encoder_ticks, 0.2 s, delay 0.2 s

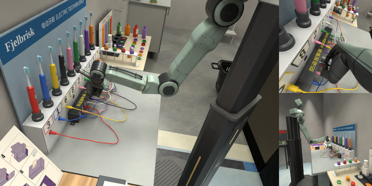R joints -50 16 90 -23 -96 106, 490 384 96, 5 40 -91, 58 -76 -30, 0, tips 23 41 128, 25 66 130, 8 54 76, -13 51 67. Torso joints 746. Base. Camera -314 815 844, 55 -58 -60, -66 -75 11
1478,2231,3071,1791,950,3256,0,23,41,128,25,66,130,8,54,76,-13,51,67,746,0,0,2048

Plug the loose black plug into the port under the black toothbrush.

1471,2251,3038,1787,947,3289,0,23,47,126,25,61,128,8,53,76,-13,51,67,746,0,0,2048
